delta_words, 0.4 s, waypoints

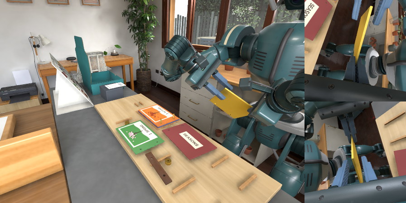R 230 199 489, 75 63 -20, -65 63 -43, 30. L 302 235 434, 10 62 78, 65 -64 42, 3. Base. Camera 423, -1 43 90, 100 1 0

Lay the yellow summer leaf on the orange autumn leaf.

R right 0 close 30 L right 0 tipaway 0 close 3
